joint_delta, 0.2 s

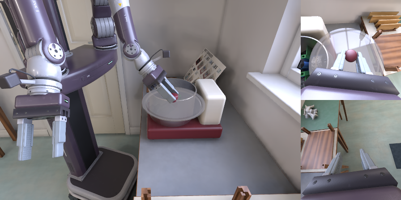R joints 36 -19 59 115 -128 25 -29, 310 -463 349, 31 -63 -71, -90 -44 0, 56. L joints -43 24 38 90 -106 30 -38, 498 -69 297, 71 0 -70, 1 -100 1, 35. Torso joints 774. Base. Camera 613 -611 628, -30 79 -53, 94 34 -2

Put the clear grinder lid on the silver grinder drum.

R501500501500499500501500 L522454530553527544542465 B500500500
